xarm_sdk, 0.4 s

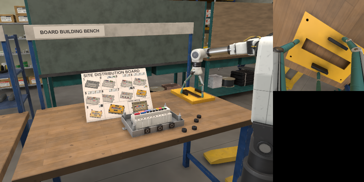R 514 -570 42, 0 -1 -100, 87 -49 1, 175, tips 0 -85 200, 87 50 198, -87 50 198. Base. Camera -21 723 497, 63 -72 -30, -76 -65 -3
arm.set_servo_cartesian([513.8, -570.0, 42.1, 179.7, 0.3, 60.4])
arm.set_gripper_position(850)
arm.move_thumb(0.0, -84.7, 199.5)
arm.move_index(87.3, 50.3, 197.8)
arm.move_middle(-87.1, 50.5, 197.8)
base.move(0.0, 0.0, 0.0)

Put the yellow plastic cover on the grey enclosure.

arm.set_servo_cartesian([514.1, -570.1, 40.9, 179.8, 0.2, 60.4])
arm.set_gripper_position(796)
arm.move_thumb(0.0, -84.2, 199.8)
arm.move_index(76.3, 44.3, 200.3)
arm.move_middle(-76.1, 44.0, 200.3)
base.move(0.0, -0.1, 0.0)
